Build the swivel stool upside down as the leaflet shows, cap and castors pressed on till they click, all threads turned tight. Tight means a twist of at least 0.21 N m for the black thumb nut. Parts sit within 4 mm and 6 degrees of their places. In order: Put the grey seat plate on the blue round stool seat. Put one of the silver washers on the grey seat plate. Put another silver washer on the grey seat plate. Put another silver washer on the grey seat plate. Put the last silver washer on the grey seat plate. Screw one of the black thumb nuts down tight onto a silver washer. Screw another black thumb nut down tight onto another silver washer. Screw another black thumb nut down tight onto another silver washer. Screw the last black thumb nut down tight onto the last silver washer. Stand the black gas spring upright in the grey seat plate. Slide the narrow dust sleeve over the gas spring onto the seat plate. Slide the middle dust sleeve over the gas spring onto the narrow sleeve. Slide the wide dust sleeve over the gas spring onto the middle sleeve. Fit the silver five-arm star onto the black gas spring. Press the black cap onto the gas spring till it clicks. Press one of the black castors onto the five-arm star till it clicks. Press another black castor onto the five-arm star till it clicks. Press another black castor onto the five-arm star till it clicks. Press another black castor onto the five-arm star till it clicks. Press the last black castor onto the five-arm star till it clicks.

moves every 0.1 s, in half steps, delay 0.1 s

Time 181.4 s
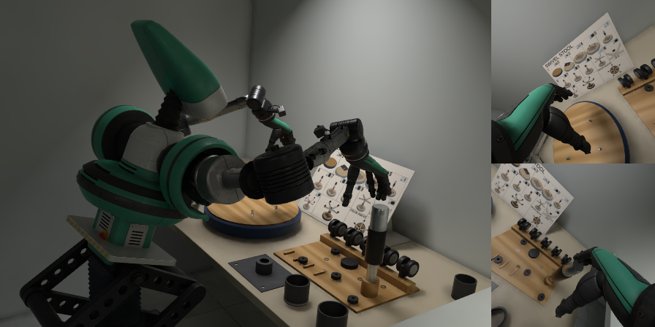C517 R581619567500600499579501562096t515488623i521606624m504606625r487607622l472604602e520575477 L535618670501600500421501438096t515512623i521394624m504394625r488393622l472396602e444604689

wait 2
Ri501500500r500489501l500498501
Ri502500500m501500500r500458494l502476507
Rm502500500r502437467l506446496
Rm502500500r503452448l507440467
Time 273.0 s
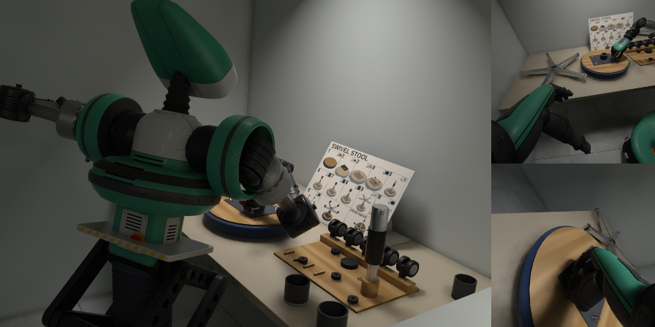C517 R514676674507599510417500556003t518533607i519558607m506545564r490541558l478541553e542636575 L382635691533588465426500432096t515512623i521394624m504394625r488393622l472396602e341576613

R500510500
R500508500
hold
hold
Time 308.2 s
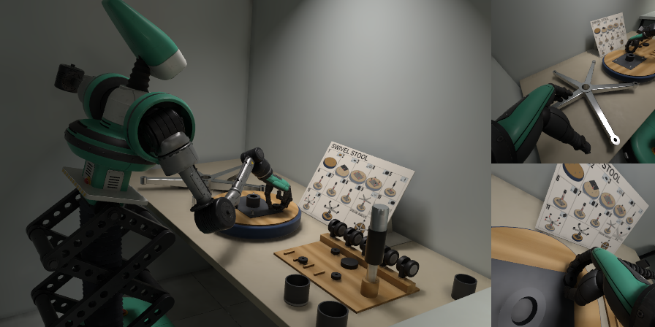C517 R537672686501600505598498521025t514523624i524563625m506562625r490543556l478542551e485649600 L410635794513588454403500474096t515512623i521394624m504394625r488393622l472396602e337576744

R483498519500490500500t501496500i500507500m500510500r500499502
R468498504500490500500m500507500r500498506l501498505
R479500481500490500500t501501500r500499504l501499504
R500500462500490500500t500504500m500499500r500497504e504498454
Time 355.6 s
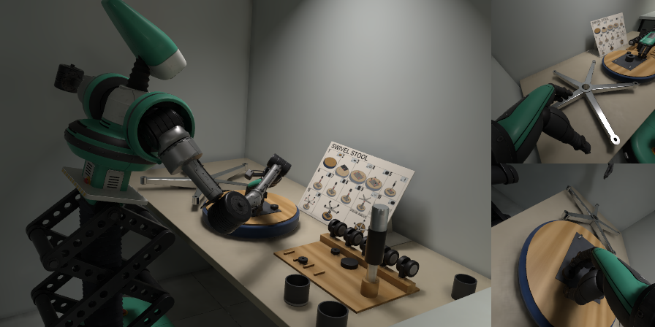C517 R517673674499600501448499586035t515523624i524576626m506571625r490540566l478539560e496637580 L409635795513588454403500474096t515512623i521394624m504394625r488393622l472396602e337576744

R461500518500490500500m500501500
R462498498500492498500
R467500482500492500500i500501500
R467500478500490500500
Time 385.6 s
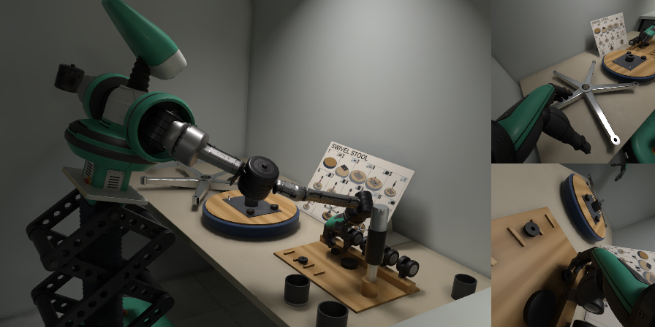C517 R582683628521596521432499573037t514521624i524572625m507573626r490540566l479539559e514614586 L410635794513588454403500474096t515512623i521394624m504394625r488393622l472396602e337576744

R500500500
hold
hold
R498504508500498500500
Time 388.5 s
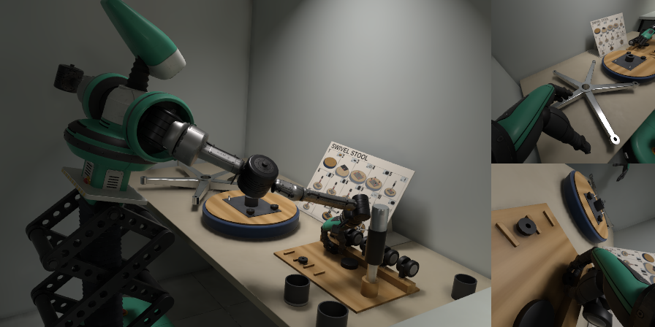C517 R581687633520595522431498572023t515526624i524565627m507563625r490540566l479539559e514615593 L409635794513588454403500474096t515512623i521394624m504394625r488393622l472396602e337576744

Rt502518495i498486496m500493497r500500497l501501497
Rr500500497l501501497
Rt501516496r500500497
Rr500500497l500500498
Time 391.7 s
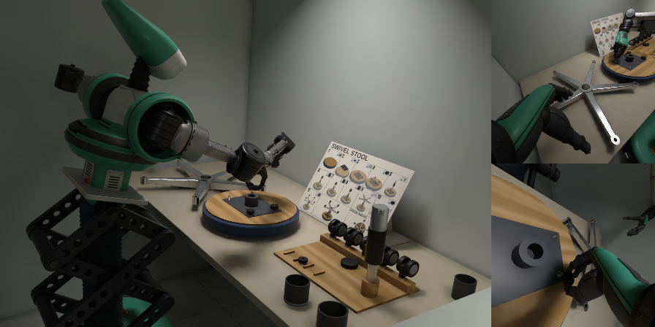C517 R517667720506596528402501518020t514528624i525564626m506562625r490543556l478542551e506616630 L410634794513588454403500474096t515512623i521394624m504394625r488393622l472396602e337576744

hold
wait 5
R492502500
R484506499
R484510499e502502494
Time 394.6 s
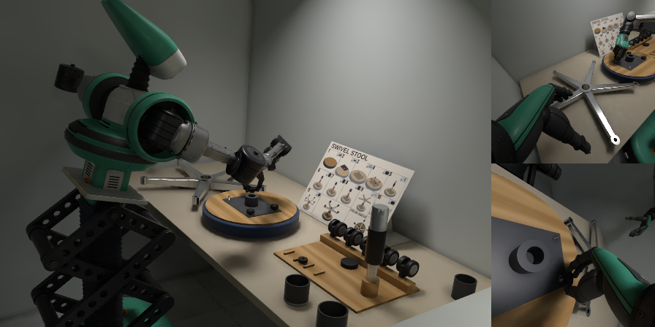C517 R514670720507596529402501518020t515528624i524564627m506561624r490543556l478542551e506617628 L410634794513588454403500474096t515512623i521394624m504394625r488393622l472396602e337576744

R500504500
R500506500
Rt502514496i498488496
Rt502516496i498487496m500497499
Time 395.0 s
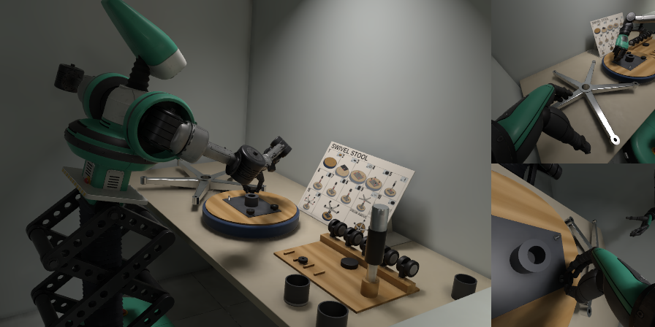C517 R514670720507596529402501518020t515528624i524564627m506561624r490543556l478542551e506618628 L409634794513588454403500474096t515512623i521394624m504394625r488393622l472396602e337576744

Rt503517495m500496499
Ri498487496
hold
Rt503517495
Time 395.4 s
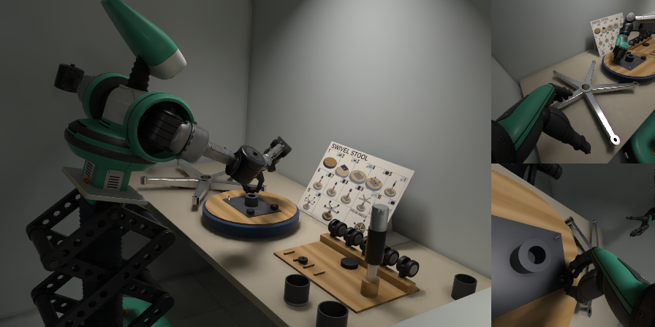C517 R514670720507595529402501518019t514528624i525564626m506561624r490543556l478542551e506618628 L409634794513588454403500474096t515512623i521394624m504394625r488393622l472396602e337576744

R502504502
R502506502
R500506502
hold
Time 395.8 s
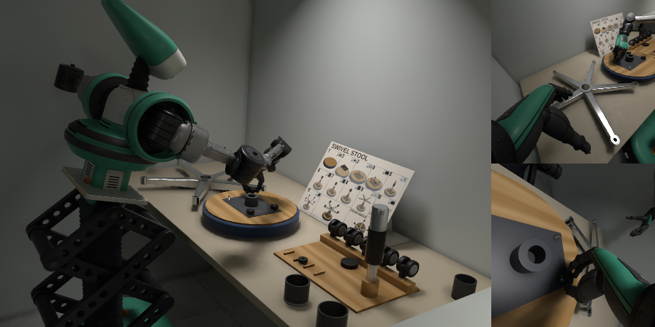C517 R514671720507596529402501518019t515528624i525564626m506561624r490543556l478542551e506618629 L409634794513588454403500474096t515512623i521394624m504394625r488393622l472396602e337576744

R498504500
hold
R498506498
R500504498
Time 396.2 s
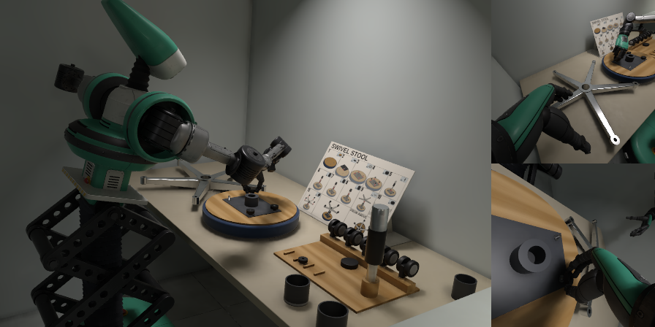C517 R514671720507595529402501518019t514528624i525564626m506561624r490543556l478542551e506618628 L410634794513588454403500474096t515512623i521394624m504394625r488393622l472396602e337576744

hold
R502506500
hold
R502504500t504517495i497486495
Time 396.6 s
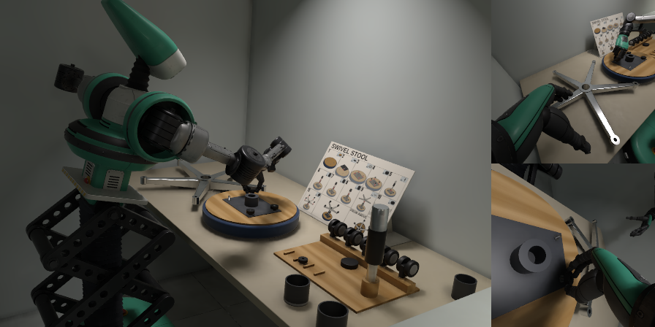C517 R514671720507595529402501518019t514528624i525564626m506561624r490543556l478542551e506618628 L409634794513588454403500474096t515512623i521394624m504394625r488393622l472396602e337576744

R502504502
hold
R500506500
hold
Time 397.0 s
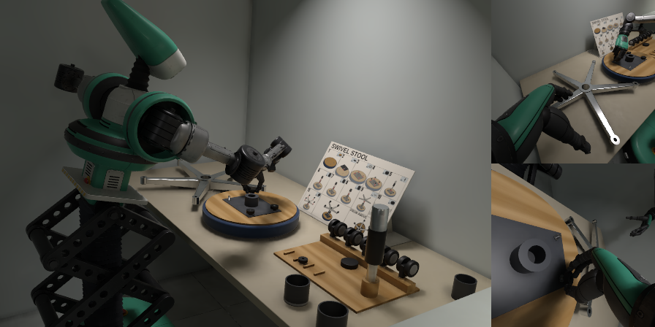C517 R514671720507596529402501518019t515528624i525564626m506561624r490543556l478542551e506618629 L409634794513588454403500474096t515512623i521394624m504394625r488393622l472396602e337576744

hold
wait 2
R504506502
R502506502
R500504504
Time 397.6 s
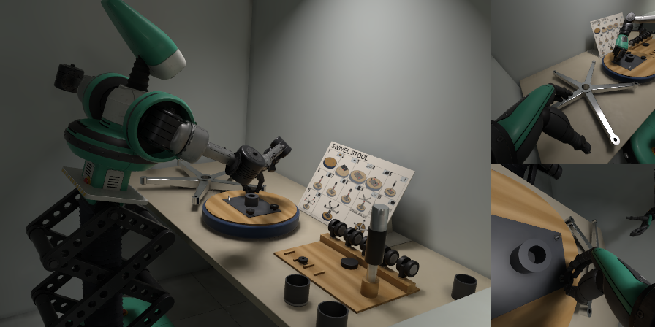C517 R514671720507595529402501518019t515528624i525564626m506561624r490543556l478542551e506618629 L409634794513588454403500474096t515512623i521394624m504394625r488393622l472396602e337576744

R498506502
R496506500
R496504498
R498504496
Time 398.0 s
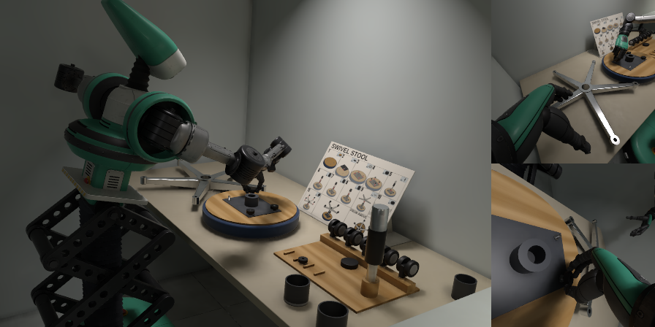C517 R514671720507595529402501518019t515528624i525564626m506560624r490543556l478542551e506618628 L410634794513588454403500474096t515512623i521394624m504394625r488393622l472396602e337576744

R500506496
R502506496
R504504498
R504504500
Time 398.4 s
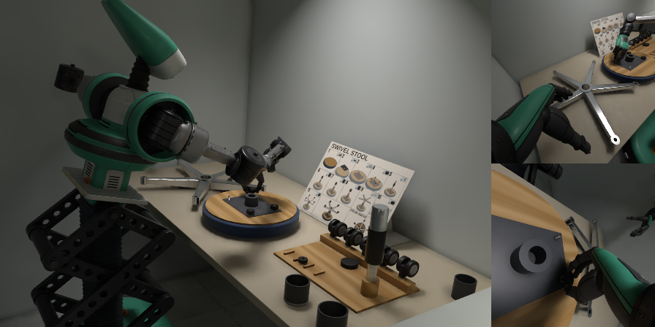C517 R514671720507595529402501518019t514528624i524564626m506561624r490543556l478542551e506618628 L409634794513588454403500474096t515512623i521394624m504394625r488393622l472396602e337576744

R504504502
R504506504
R502506502
R500504500
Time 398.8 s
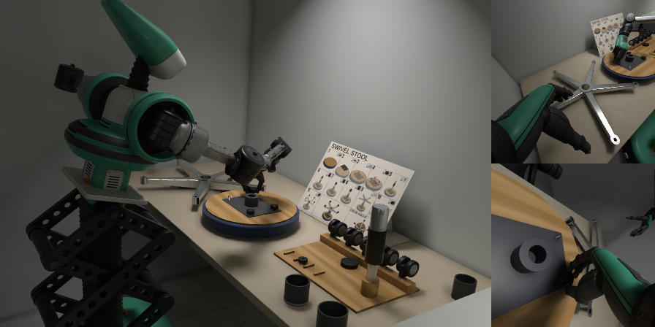C517 R514671720506596529402501518019t516528624i525564626m506560624r490543556l478542551e506618629 L409634794513588454403500474096t515512623i521394624m504394625r488393622l472396602e337576744

hold
hold
R500504500
hold
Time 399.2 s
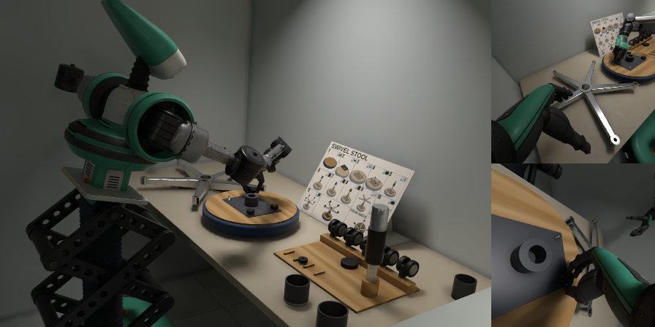C517 R514671720507595529402501518019t515528624i525564626m506560624r490543556l478542551e506618629 L409634794513588454403500474096t515512623i521394624m504394625r488393622l472396602e337576744

Rt501517495m500498499
R500504498504500502500
R502504498508500506500
R504504496514500507500
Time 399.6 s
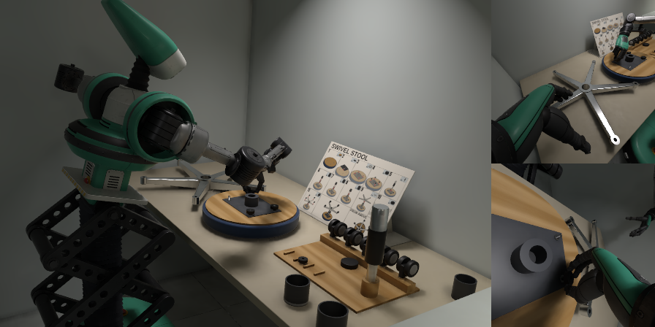C517 R514671720506595531402500518019t514528624i525564626m506561624r490543556l478542551e506618628 L409634794513588454403500474096t515512623i521394624m504394625r488393622l472396602e337576744

R504504496518500509500
R504502496518500509500
R504502496516500509500
R502502498514500507500
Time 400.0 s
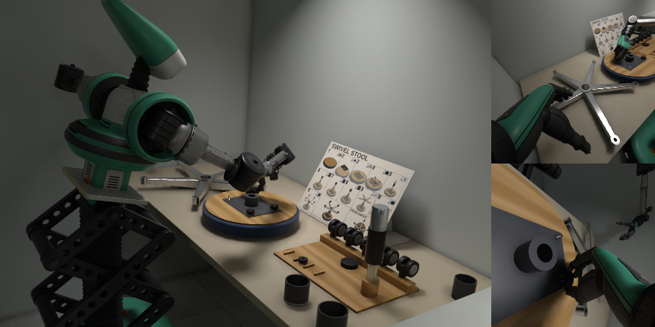C517 R514671720500591542402491518019t514528624i525564626m506561624r490543556l478542551e506622624 L409634794513588454403500474096t515512623i521394624m504394625r488393622l472396602e337576744

R502502498510500503500
R502500500506500502500t502515496i497487496
R502502500t503517496i497486496
Rm500497499
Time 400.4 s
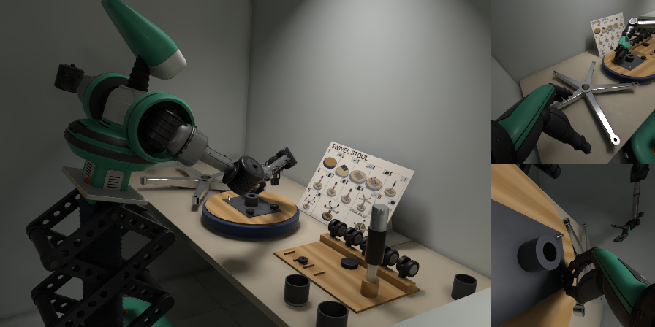C517 R514672719497588547402487517020t514528624i524564626m506561624r490543556l478542551e505624621 L409634794513588454403500474096t515512623i521394624m504394625r488393622l472396602e337576744

R502504500
Ri497485495
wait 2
R500504500500518500500
R498504500500534500500
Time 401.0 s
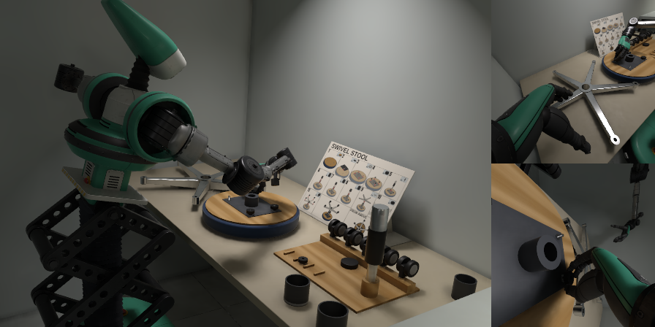C517 R515672719497588548402487518019t514529624i524565626m506561624r490543556l478542551e505624621 L409634794513588454403500474096t515512623i521394624m504394625r488393622l472396602e337576744

R498504500500542500500
R498504500500542500500
R498504500500542500500
R498504500500542502500
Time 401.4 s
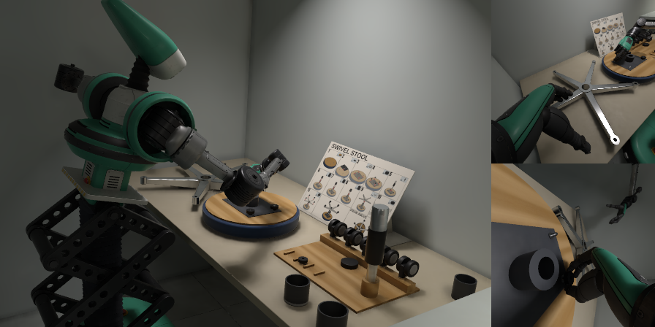C517 R514672719512588547412488545020t514529624i524565626m506561624r490543556l478542551e505629611 L409634794513588454403500474096t515512623i521394624m504394625r488393622l472396602e337576744

R498504500500542502500
R500506500500538500500
R500506500500524500500
hold
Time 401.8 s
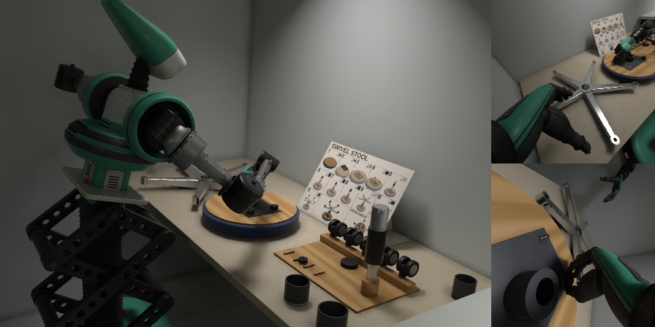C517 R515672719524588542428487568019t514529624i523564626m506561624r490543556l478542551e504632604 L409634794513588454403500474096t515512623i521394624m504394625r488393622l472396602e337576744

hold
hold
R500500500
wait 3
R500500500
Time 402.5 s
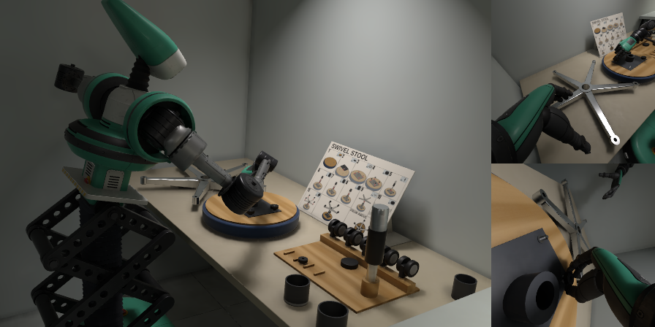C517 R514671719524588542429487569020t514529624i523564626m506561624r490543556l478542551e504632603 L410634794513588454403500474096t515512623i521394624m504394625r488393622l472396602e337576744

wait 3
Rt502512497i499490497m500498500
R502502500t501504499i500497499m500499500
R502504500t500499500i500501500m500501500
Rt500499500i499501500m500501500
Rt500498500i499502500m500502500
Rt500498500i499502500m500503500
Rt500495500i500507499m500507500r500499502l500499501
Rt501496500i500505499m500508501r500498504l500498503
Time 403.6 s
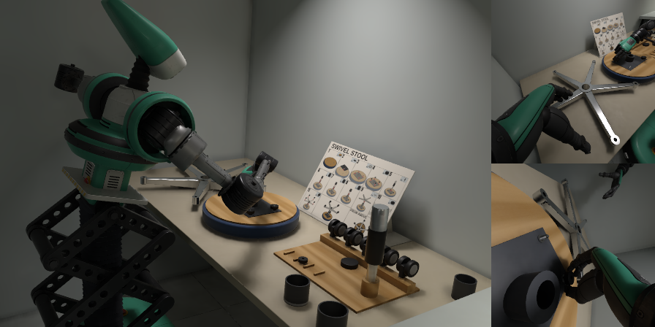C517 R515672719524588541429487569025t514526624i523568626m506564624r490543556l478542551e504632603 L409635794513588454403500474096t515512623i521394624m504394625r488393622l472396602e337576744

Rt501498500i500502499m500505501r501497505l501498506
Rt501500500i500499500m500501501r500499506l500499504
R500500500498500500500l500500502
R500500500496500502500r500501503l500500502
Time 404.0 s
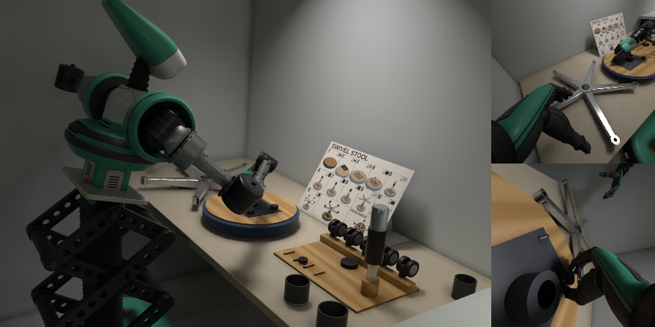C517 R515672719524588541429487569034t514522624i523572625m506571625r490540561l478540556e504632603 L410634794513588454403500474096t515512623i521394624m504394625r488393622l472396602e337576744

R500498500494500504500r500500502
R500498502484500509500r500500502
R500500504475498513500l501500501
R500500504471498518500r500499501
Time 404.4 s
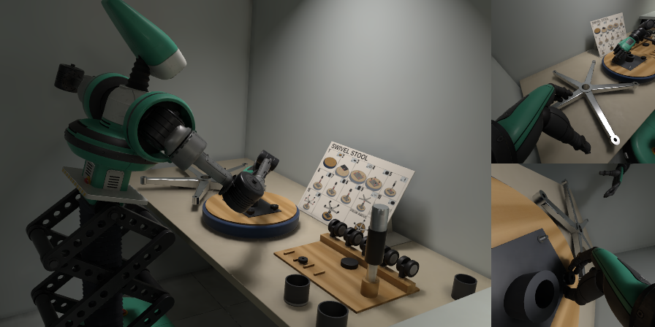C517 R515672719521591536429489570033t515523624i523571626m506571625r490541565l478540558e505631605 L410634794513588454403500474096t515512623i521394624m504394625r488393622l472396602e337576744

R502500504469498520500
R506500508469498518500l500499501
R513500513471498518500
R521500521473498515500
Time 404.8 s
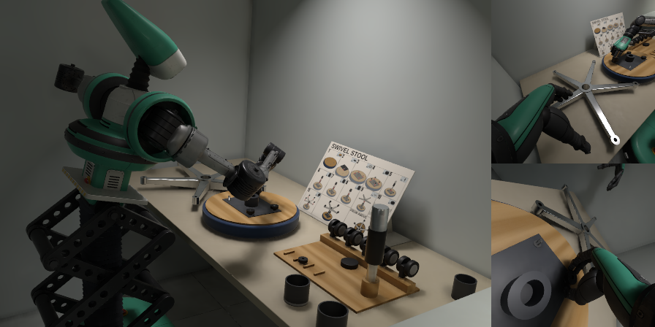C517 R515673719509598515429496570033t515523624i523571626m506571625r490540566l479539559e506625618 L410634794513588454403500474096t515512623i521394624m504394625r488393622l472396602e337576744

R523498525479498513500
R515498515488498507500
hold
hold
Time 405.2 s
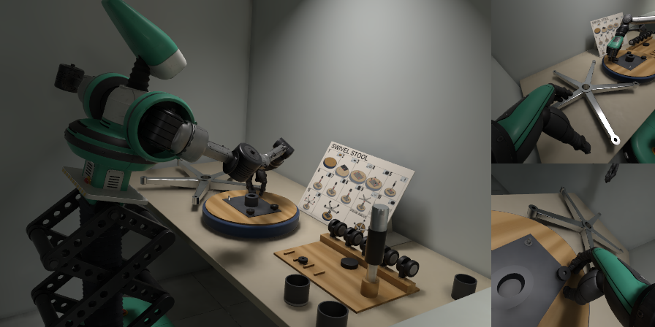C517 R518673723499600499428500570033t515523624i523571626m506571625r490540566l478539560e503617634 L410635795513588454403500474096t515512623i521394624m504394625r488393622l472396602e337576744

hold
hold
R498500502
R484496505
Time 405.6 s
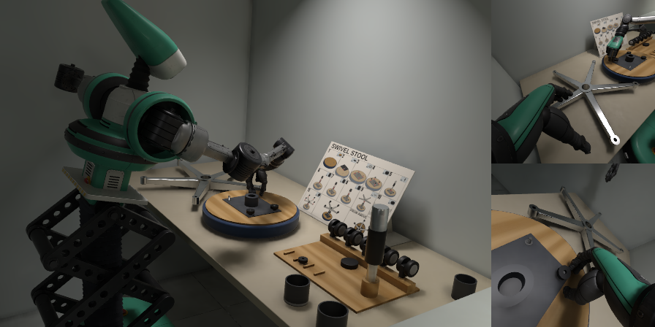C517 R519673723500600499428500570033t515523624i523571626m506571625r490540566l478539560e503617634 L410635794513588454403500474096t515512623i521394624m504394625r488393622l472396602e337576744

R468494506
R466496494
R471498481
R473500473t504503500
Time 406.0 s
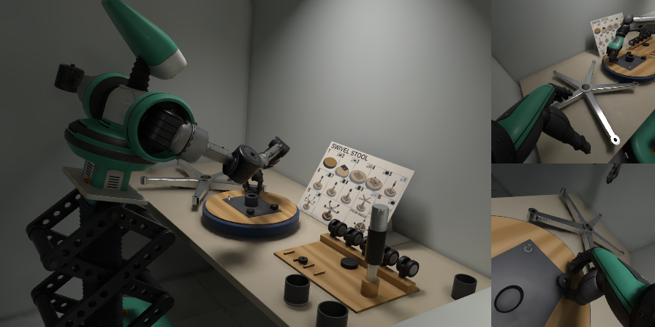C517 R514672723500600500428501570036t511520624i523571626m506571625r490540566l478539560e504619631 L410635795513588454403500474096t515512623i521394624m504394625r488393622l472396602e337576744

R475500471t507506500
R494500468
R521498471t505508499
R536500492t500501500
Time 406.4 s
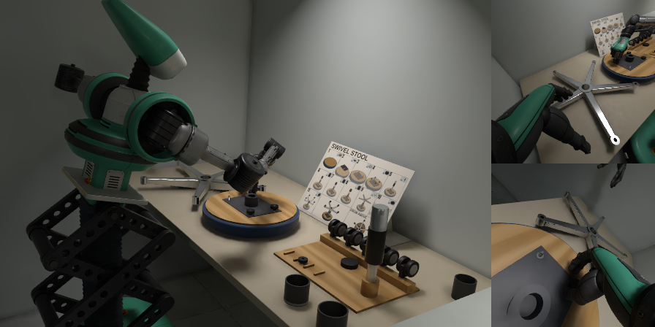C517 R511672717500600500428500570034t516522625i523571626m506571625r490540566l478539560e505623623 L409634794513588454403500474096t515512623i521394624m504394625r488393622l472396602e337576744

R537500518
R538500532t498498500
R532500534m500495499
R499500528i499496499m500499500
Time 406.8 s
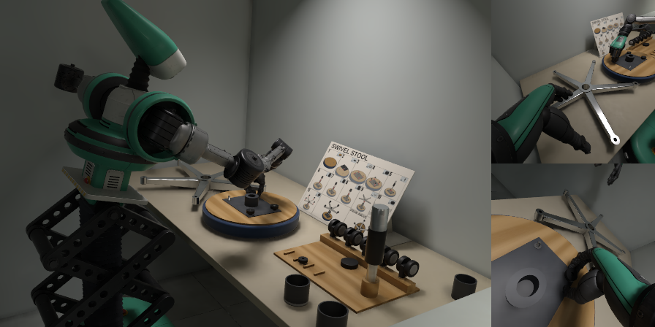C517 R517672719499600499428500569035t516524625i524575626m506572626r490540566l478539560e505620629 L409635794513588454403500474096t515512623i521394624m504394625r488393622l472396602e337576744

R467498520i500496499
R456498500i500499500e507514476
R467500484
R471500473
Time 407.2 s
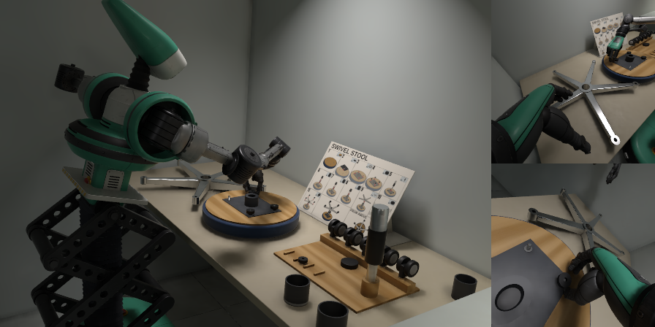C517 R514672723500600499428501570035t512521624i524570625m506570625r490540566l478539560e504619631 L410635795513588454403500474096t515512623i521394624m504394625r488393622l472396602e337576744

R475500473t505505500
R494500470t506507500
R520500469t504507500
R536500490t501502500
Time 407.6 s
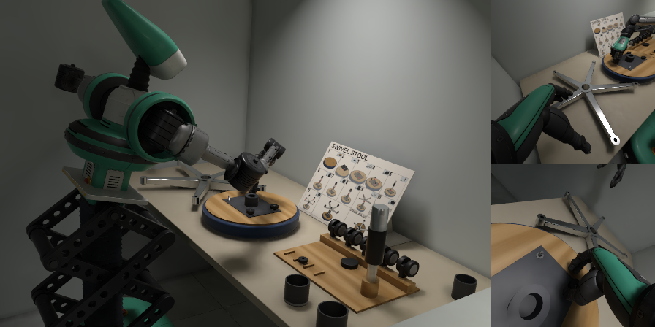C517 R510672718500600500428500570035t514521625i523571626m506571625r490540566l478539560e506622623 L410634794513588454403500474096t515512623i521394624m504394625r488393622l472396602e337576744

R537500518t499499500
R538500532m500496499
R532500534
R501500528
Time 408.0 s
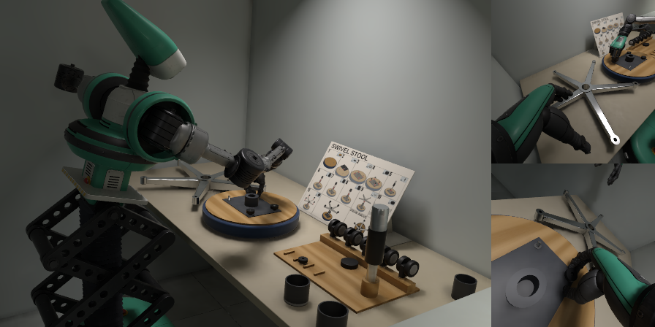C517 R517672719499600499428500569035t516523625i524574626m506572626r490540566l478539560e505619629 L409635794513588454403500474096t515512623i521394624m504394625r488393622l472396602e337576744

R467500520i499495499
R456498502i500499500
R465498484
R471500473
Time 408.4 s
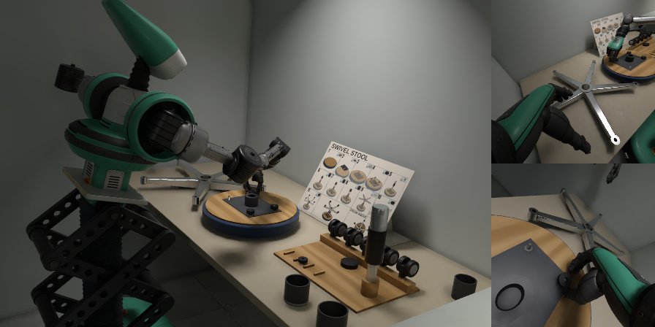C517 R514672723500600499428501570035t513521625i523570625m506571625r490540566l478539560e504619631 L410635794513588454403500474096t515512623i521394624m504394625r488393622l472396602e337576744

R475500473t505505500
R496498470t506508499
R520498469e513498473
R536500490500500500500t500502500e508486500
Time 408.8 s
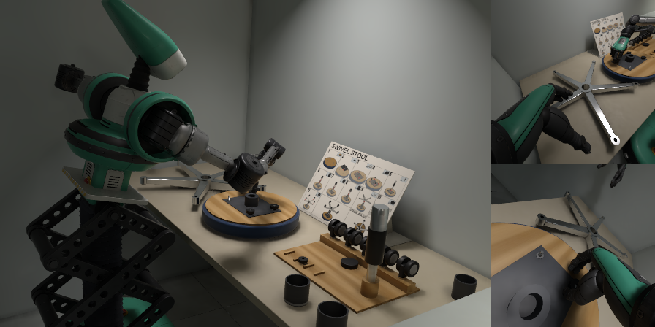C517 R511672717500600500428500570033t515522625i524570626m506571625r490540566l478539560e505623623 L409634794513588454403500474096t515512623i521394624m504394625r488393622l472396602e337576744

R537500518t499499500
R540502532
R532500534t499499500m499495499
R502500530i499496499
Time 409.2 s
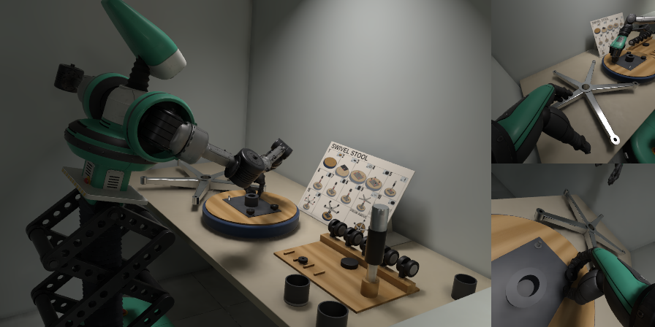C517 R517673719500600500428500569035t516524624i525574626m507572626r490540566l478539560e505619628 L409635794513588454403500474096t515512623i521394624m504394625r488393622l472396602e337576744

R467500520i499495499m500500499
R458500500i500499500m500501500
R467498484
R471500475i500501500
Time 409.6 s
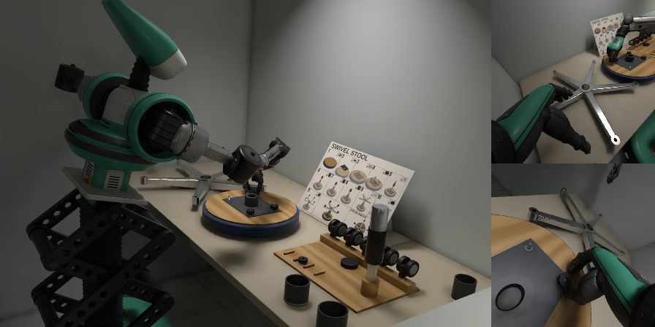C517 R514673723501600500428501570034t512521624i524570625m506570625r490540566l478539560e504619631 L410635794513588454403500474096t515512623i521394624m504394625r488393622l472396602e337576744

R475500473t506504500
R494498468t506507500
R520498469t505507499
R536500490t500502500
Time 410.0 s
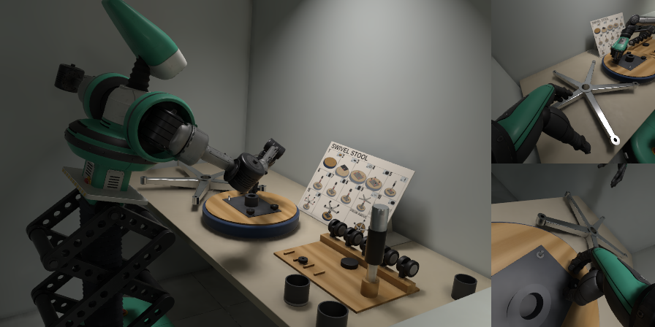C517 R511673717501600500428501570034t515522625i524571625m506571625r490540566l478539560e506623623 L410635794513588454403500474096t515512623i521394624m504394625r488393622l472396602e337576744

R537502518t499499500
R532500538m500496499
R522500543t499499500i500499500m500494499
R511500527m500498500
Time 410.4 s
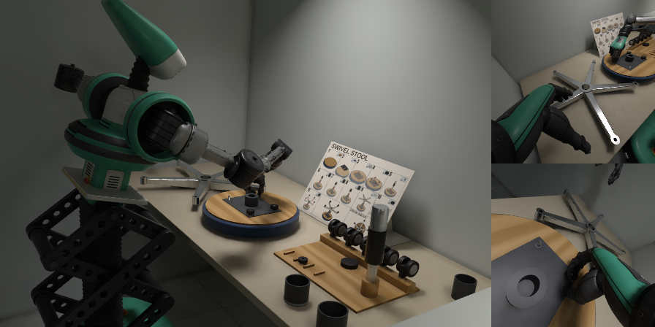C517 R517673719500600500428500569035t516523624i524574626m506572626r490540566l478539560e505620629 L409635794513588454403500474096t515512623i521394624m504394625r488393622l472396602e337576744

R503500510
Rm500501500
R500498500
hold
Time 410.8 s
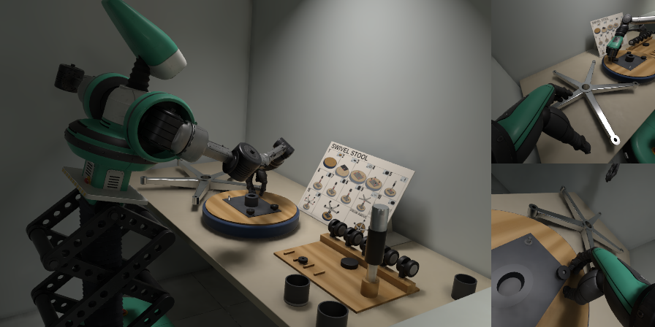C517 R519673723500600499428500570033t515523624i524571625m506570625r490540566l478539560e503617634 L410634794513588454403500474096t515512623i521394624m504394625r488393622l472396602e337576744

hold
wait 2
R484496503
R468494506
R464496496
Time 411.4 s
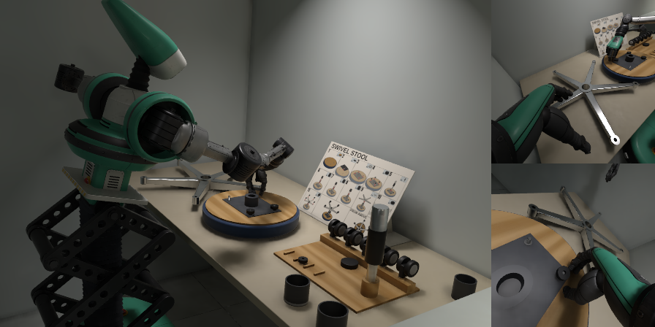C517 R518673723500600500428501570033t515523624i524571625m506571625r490540566l478539560e503618633 L410635794513588454403500474096t515512623i521394624m504394625r488393622l472396602e337576744

R469500482e512516463
R471500473e514516457
R475500471t507506500e510516459
R496500468t507508500e508510466
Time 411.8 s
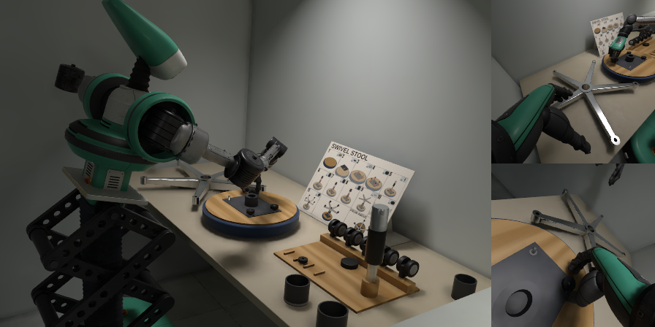C517 R512672720501600500428501570039t510517625i524571625m506571625r490540566l478539560e505621627 L410635794512588453403500474096t515512623i521394624m504394625r488393622l472396602e337576744

R522500469t505509499
R536500490t500502500
R535500516t499499500
R538500532t498498500m500496499
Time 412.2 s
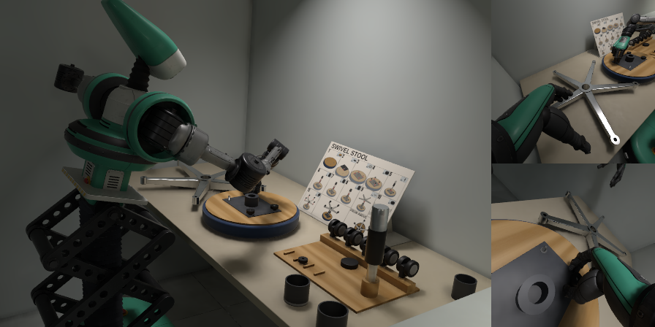C517 R514672716500600500428500569033t517525624i524571625m507575626r490540566l478539560e507622623 L409634794513588454403500474096t515512623i521394624m504394625r488393622l472396602e337576744

R532500534m500495499
R502500530t499499500
R467500522i499495499
R456498502i500499500m500501500
